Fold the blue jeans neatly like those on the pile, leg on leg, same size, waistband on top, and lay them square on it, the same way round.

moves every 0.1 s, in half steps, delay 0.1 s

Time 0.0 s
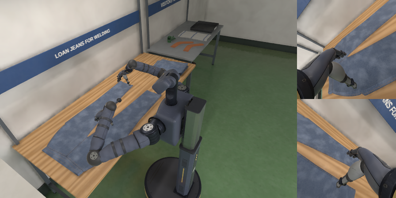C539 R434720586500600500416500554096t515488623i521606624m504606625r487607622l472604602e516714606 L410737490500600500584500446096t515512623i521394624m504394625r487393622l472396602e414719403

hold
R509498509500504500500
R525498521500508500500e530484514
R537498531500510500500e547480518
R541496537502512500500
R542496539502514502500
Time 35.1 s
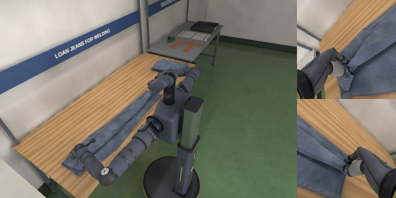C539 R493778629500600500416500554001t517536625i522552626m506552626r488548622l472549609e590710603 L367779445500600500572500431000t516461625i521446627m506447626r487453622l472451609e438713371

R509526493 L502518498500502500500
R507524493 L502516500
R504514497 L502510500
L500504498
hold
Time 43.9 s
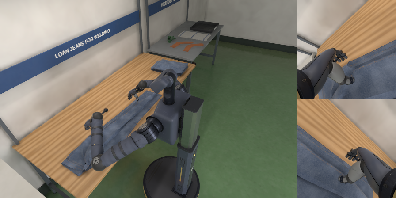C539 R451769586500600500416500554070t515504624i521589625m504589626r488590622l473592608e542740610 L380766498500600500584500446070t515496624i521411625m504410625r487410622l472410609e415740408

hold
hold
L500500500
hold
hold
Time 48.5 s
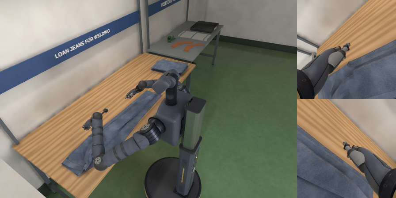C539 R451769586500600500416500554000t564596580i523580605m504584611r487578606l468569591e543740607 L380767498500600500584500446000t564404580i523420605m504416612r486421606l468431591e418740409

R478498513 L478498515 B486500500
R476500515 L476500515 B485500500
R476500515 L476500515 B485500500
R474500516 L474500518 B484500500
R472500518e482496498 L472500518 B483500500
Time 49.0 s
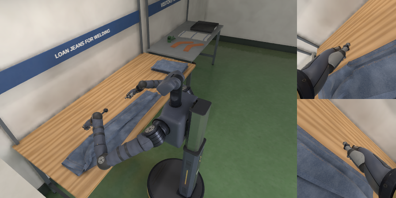C539 R451769586500600500416500554000t564596580i523580605m504584611r487578606l468569591e545740602 L380767498500600500584500446000t564404580i523420605m505416612r486421606l468431591e423741410

R472500518e484492500 L474500518 B483500500
R474498518 L474498516 B484500500
R474500518 L474498516 B484500500
R474500516 L474500516 B485500500
R476500513 L476500515 B486500501
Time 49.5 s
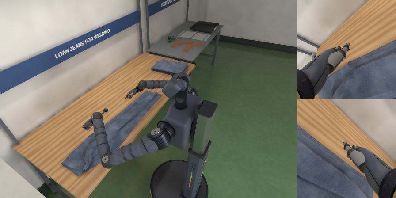C539 R451769586500600500416500554000t564596580i523580605m504584611r487578606l468569591e547739597 L380767498500600500584500446000t564404580i523420605m504416612r486421606l468431591e429740412

R478500515 L478500515 B486500501
R480500513 L480500513 B487500500
R483498510 L483500510 B489500500
R485498510 L483500510 B491500500
R485500510 L485500510 B492500500
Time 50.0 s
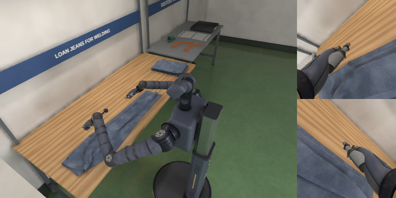C539 R451769586500600500415500553000t564596580i523580605m504584611r487578606l468569591e548739592 L380767498500600500584500446000t564404580i523420605m504416612r486421606l468431591e433739413

R489502508 L489500508 B494500500
R495500505 L494500503 B496500500
R496500503 L498500502 B497500500
hold
hold
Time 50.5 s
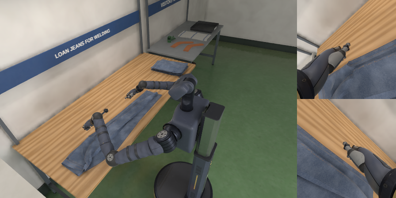C539 R451769586500600500415500553000t564596580i523580605m504584611r487578606l468569591e549739591 L380767498500600500584500446000t564404580i523420605m504416612r486421606l468431591e435739414

hold
R502514498 L502514500
R506526497 L504530499
R507536495 L504540497
R507540495 L504544497
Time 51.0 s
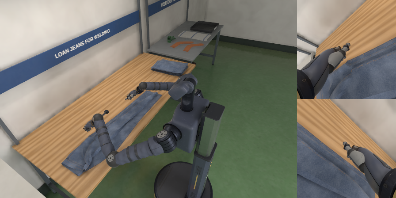C539 R452774585500600500416500553000t564596580i523580605m504584611r487578606l468569591e550741590 L381772497500600500584500446000t564404580i523420605m504416612r486421606l468431591e436742413

R507544495 L506548497
R507544495 L506550497
R509544495 L506550497
R507542495 L507548495
R505538495 L508540497
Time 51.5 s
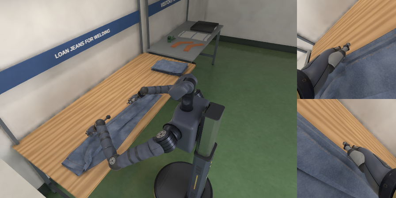C539 R454786584500600500416500553000t564596580i523580605m504584611r487578606l468569591e554746589 L382785497500600500584500446000t564405580i523420605m504416612r486421606l468431591e438747411

R505532495 L505534495
R509518495 L509520493
R515506492 L515508490
R518500487 L519498489
R518498487 L520498487
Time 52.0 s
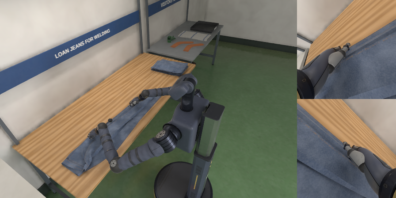C539 R457790582500600500415500553000t564596580i523580605m504584611r487578606l468569591e556748589 L386790495500600500584500446000t564405580i523420605m504416612r486421606l468431591e440750408

R520500487 L522500487
R520500487 L522500485
R522500487e515494506 L522500485
R522498487 L522500485e503494477
R520498487 L522498485
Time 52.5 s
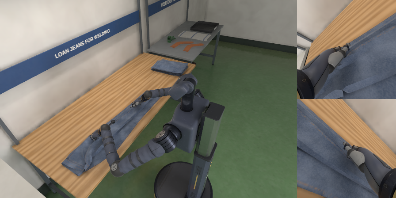C539 R463790579500600500416500553000t564596580i523580605m504584611r487578606l468569591e561748590 L391790491500600500584500446000t564405580i523420605m505416612r487421606l468431591e441750402

R518500487 L520494487
R517494490 L518492487m500500499
R517490490 L517488490
R515488492 L515486492
R513488492 L513486492
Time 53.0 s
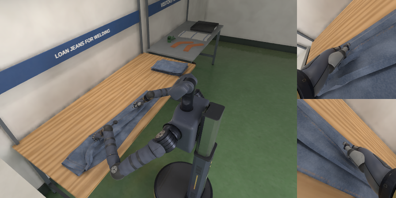C539 R467788576500600500415500553000t564596580i523580605m504584611r487578606l468569591e564747590 L396787488500600500584500446000t564405580i523420605m505416611r487421606l468431591e442749398

L507492495
hold
hold
hold
hold
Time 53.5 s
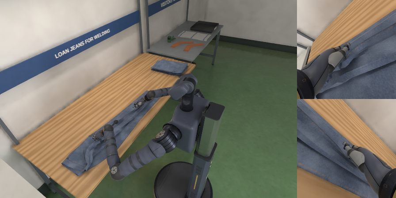C539 R468787575500600500415500553000t564596580i523580605m504584611r487578606l468569591e565747591 L397786487500600500584500446000t564405580i523420605m505416611r487421606l468431591e442748397

L502498500
L502496500
hold
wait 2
R504498497 L506498497
R507496495 L511494492
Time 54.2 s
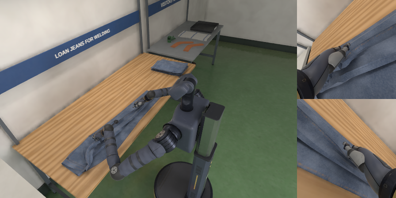C539 R468787575500600500415500553000t564596580i523580605m504584611r487578606l468569591e565747591 L398786487500600500584500446000t564405580i523420605m505416611r487421606l468431591e442748397

R511496494 L515492490
R511496492 L515492488
R511496492 L517492490
R511496492 L519492489
R513496492 L518492487
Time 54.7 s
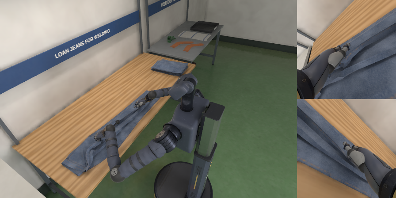C539 R471786573500600500415500553000t564596580i523580605m504584611r487578606l468569591e567746591 L402784484500600500584500446000t564405580i523420605m505416611r487421606l468431591e443747393

R513494492 L520492487
R513496492 L520492487
R515496490 L520492487
R515496490 L522490487
R515496492 L522490487
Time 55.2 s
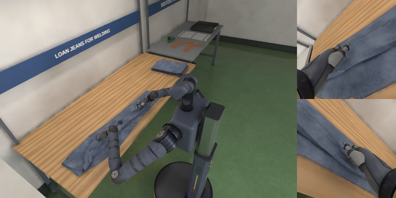C539 R475785571500600500415500553000t564596580i523580605m504584611r487578606l468569591e569746591 L408781481500600500584500446000t564405580i523420605m505416611r487421606l468431591e444746389

R515498492 L522494485
R515498490 L522496485
R515498490 L522496485
R515498492 L522498485
R515500490 L522500487
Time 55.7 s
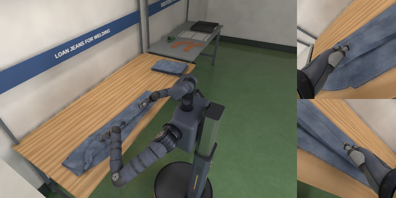C539 R479784568500600500415500553000t564596580i523580605m504584611r487578606l468569591e572746592 L414780477500600500584500446000t564405580i523420605m505416611r487421606l468431591e446744384

R513500490 L520500487
R513500492 L520500487
R511502492 L521502489
R511502492 L519502489
R511502492 L517502490
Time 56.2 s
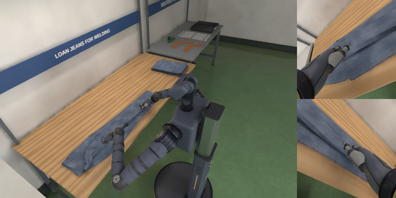C539 R482785566500600500416500554000t564596580i523580605m504584611r487578606l468569591e574746592 L419780473500600500584500446000t564405580i523420605m505416611r487421606l468431591e448743380

R511500494 L515502490
R509500495 L513502490
L507502493
hold
hold
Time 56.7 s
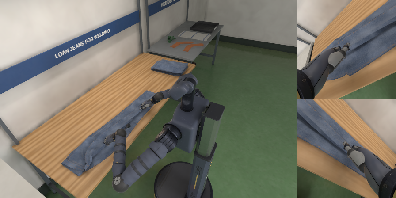C539 R484785565500600500416500553000t564596580i523580605m504584611r487578606l468569591e575745592 L422781471500600500584500446000t564405580i523420605m505416611r487421606l468431591e449743378

R493486507495500493500 L487488510497500494500
R485470512492500487500 L476476517495500491500
R480460517490500485500 L469470522492500487500
R478460519488500483500 L465468525490500485500
R476460519487500480500e452476506 L463466527490500485500e465488557
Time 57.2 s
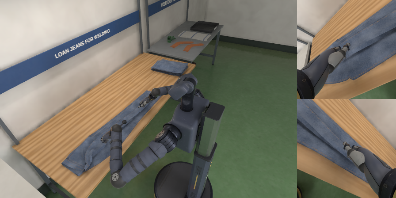C539 R480778568511599493416513553000t564596580i523580605m504584611r487578606l468569591e568742593 L416775476509599494584489447000t564405580i523420605m505416611r487421606l468431591e444743387

R474462520487500480500 L462468529490500485500
R473468522487500478500 L460474532490500483500
R471476524487500478500 L458482532490500483500
R469484524487500478500 L458486532487500482500
R469488524485500478500 L458490534487500480500
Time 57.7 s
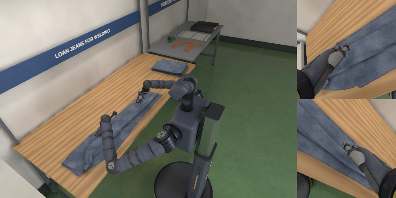C539 R474770574531593481421537550000t564596580i523580605m504584611r487578606l468569591e553737592 L405769484525596484581471449000t564405580i523420605m505416611r486421606l468431591e436739405

R469492522485500478500 L458492536487500480500
R467492523487500478500 L458494534487500482500
R469494522487500478500 L460496532487500482500
R469494522487500480500 L462496531488500483500
R471498522489500481500 L464498529490500485500
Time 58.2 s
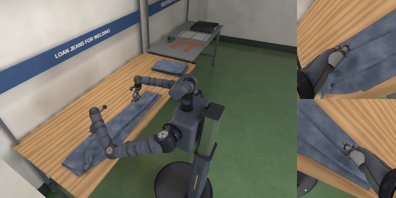C539 R466767579549581468432559543000t564596580i523580605m504584611r487578606l468569591e537733588 L395767492542586473573450453000t564405580i523420605m505416611r486421606l468431591e432732427

R472498520489500481500 L466498529490500485500
R474500518490500483500 L471500524490500485500
R478500515492500487500 L477500521492500489500
R487500510497500492500 L485500512495498495500
hold
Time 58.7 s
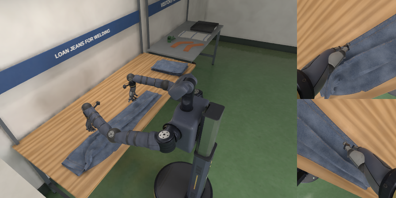C539 R460767583560570462441571538000t564596580i523580605m504584611r487578606l468569591e524728581 L389766498553578467566438458000t564405580i523420605m505416611r487421606l468431591e434723447

hold
L500500498
hold
hold
hold
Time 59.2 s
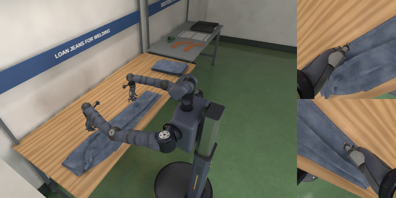C539 R460767583560571462441571538000t564596580i523580605m504584611r487578606l468569591e524727581 L388767498552579467567438458000t564405580i523420605m505416611r486421606l468431591e434723447

L500502500
hold
L500500500
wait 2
Lt502502501i500499502
Lt512522514i500494512m500497504r500505499l500501499
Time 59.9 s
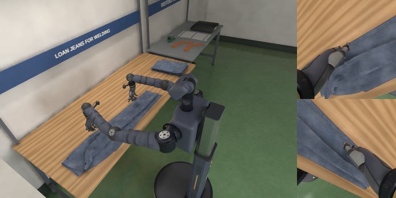C539 R460767583560571462440571538000t564596580i523580605m504584611r487578606l468569591e524728581 L388767498552579467567438458000t565405580i523419605m505416611r486421606l468431591e434723447

Lt506553533i500484518m501492508r501520491l502507497
Lt478580541i501474513m501487511r502533476l506521488
Lt443585528i500485507m502482510r503530466l509527479
Lt447556512i500497503m501487506r502517472l506520476
Lt471529498i500501501
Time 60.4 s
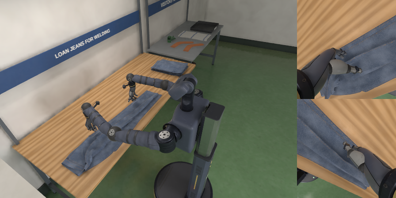C539 R460767583560571462440571538000t564596580i523580605m504584611r487578606l468569591e524728581 L388767498552579467567438458092t527502626i524395624m506395625r489458572l475459570e434723447

Lt489510497i500499500r501501495l504501492
Lt495504498r500501498l502501495
hold
Lr500500499
hold
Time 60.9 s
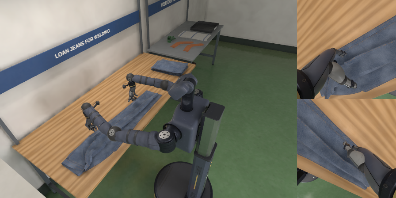C539 R460767583560571462440571538000t564596580i523580605m504584611r487578606l468569591e524728581 L388767498552579467567438458096t515512623i524394624m506394625r490460566l479461560e434723447

Rt504495503i500502503m500501501
Rt513472519i500508513m501504505r500493498l500498500
Rt502441536i500519518m501511510r501477488l502489496
Rt470417541i501523513m501517512r503467473l507477486
Rt442420524i500512505m501517508r503473469l509475475
Rt451450508i500502501m501510504r502486477l511484478
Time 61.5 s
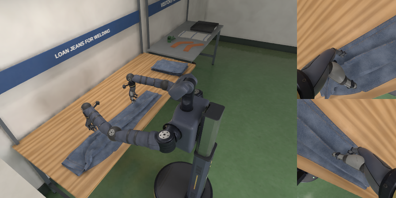C539 R460767583560571462440571538062t556525622i524605624m506600623r488549586l470549581e524728581 L388767498552579467567438458096t515512622i524394624m506394625r490460566l479461560e434723447

Rt473475497i500501500r501496489l506495485
Rt491491498r500499494
Rt496496499r500499496l501500496
hold
hold
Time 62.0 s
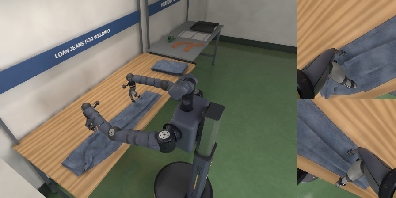C539 R460767583560571462440571538096t516488623i524606624m506606625r490541567l479540561e524728581 L388767498552579467567438458096t515512622i524394624m506394625r490460566l479461560e434723447

R500504500t499509501i500495501m500495500 L500502500t500488502i500505501m500505500
R500506500t500517501i500488501m500488500 L500506500t500481502i500512501m500512500
R500508500t500516501i500486501m500488500 L498510500t500483501i500514501m500512500
R500508500t500513500i500488500m500488500 L498510500t500487500i500512500m500512500
R500510500t500514500i500488500m500488500 L498508502t500488500i500511500m500512500
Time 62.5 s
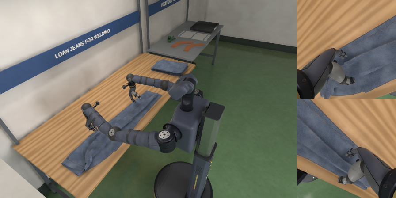C539 R460768584560571462441571538074t515504624i523593626m506594625r490540567l479539560e524728581 L388768498552579467567438458072t515494624i524408626m506406625r490460566l479461560e435723448

R500510500t500514500i500489500m500488500 L498510502t500493500i500511500m500512500
R500510500t500507500i500488500m500488500 L498510502t500494500i500511500m500512500
R500510500t500503500i500495500m500493500 L498512500i500505500m500510500
R498510500t500502500i500495500m500495500 L498512500t500497500i500505500m500505500
R498510500m500498500r500500499 L498512500t500497500i500504500m500503500
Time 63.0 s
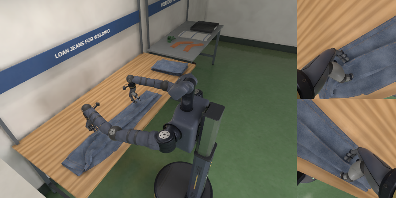C539 R460771584560571462441571538045t515517624i523577626m506578625r490540567l479539560e524729581 L388771499552579467567438458046t515484624i524422626m506424625r490460566l479461560e435724449

R500510500t501513498i500492499m500493498r500500497l500500498 L498510500i500503500
R500512502t500503500i500497500m500498500r500500499l500500499 L498510500t501488498i499506499m500507498r500500498l500499498
R500512502t500498500i500501500r500500501 L498512502t500498500i500502500m500502500r500500501l500499500
R498512500 L498512502t500502500i500499500m500499500r500500501
R498510500 L498510502l501500501
